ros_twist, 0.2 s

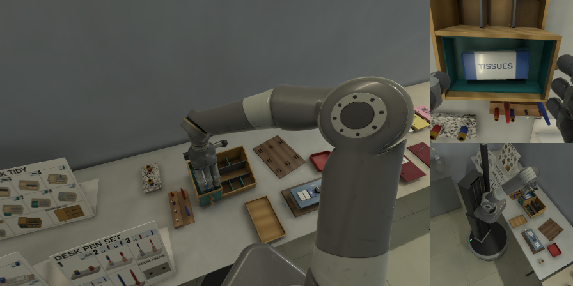R 272 473 179, 2 -2 -100, -54 -84 1, 123, tips 0 -74 176, 30 72 178, 0 72 178, -30 72 178. Base. Head 38 53. Camera -2 203 875, 47 37 -80, 61 -79 0

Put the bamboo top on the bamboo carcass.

twist: {linear: {x: 0.022, y: -0.150, z: 0.002}, angular: {x: -0.01, y: 0.00, z: -0.61}}
gripper: {position: 0.132}
thumb: {thumb_x: 0.000, thumb_y: 0.000, thumb_z: 0.000}
index: {index_x: 0.000, index_y: 0.000, index_z: 0.000}
middle: {middle_x: 0.000, middle_y: 0.000, middle_z: 0.000}
ring: {ring_x: 0.000, ring_y: 0.000, ring_z: 0.000}
cmd_vel: {linear: {x: 0.000, y: 0.000}, angular: {z: 0.00}}
head: {pan: 0.00, tilt: 0.00}
